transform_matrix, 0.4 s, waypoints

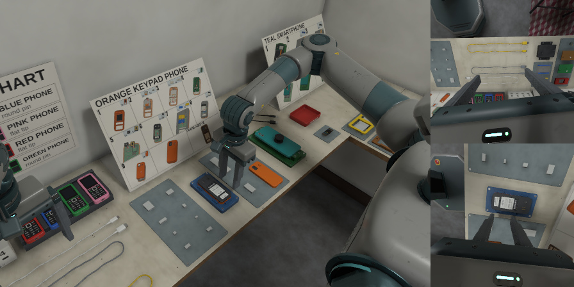R 505 -105 850, 1 0 -100, 99 -12 1, 47. L 575 429 1027, 0 0 -100, 0 100 0, 128. Base. Camera 134 476 1616, 44 -59 -67, -78 -63 4
right matrix: 0.122 0.993 0.006 0.505 0.993 -0.122 -0.001 -0.105 0.000 0.006 -1.000 0.850; gripper: 0.047
left matrix: -1.000 0.000 -0.001 0.575 0.000 1.000 -0.002 0.429 0.001 -0.002 -1.000 1.027; gripper: 0.128
base: 0.000 0.000 0.000

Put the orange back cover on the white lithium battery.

right matrix: 0.122 0.992 0.000 0.465 0.992 -0.122 0.000 -0.196 0.000 0.000 -1.000 0.853; gripper: 0.100
left matrix: -1.000 0.000 -0.003 0.575 0.000 1.000 -0.001 0.429 0.003 -0.001 -1.000 1.027
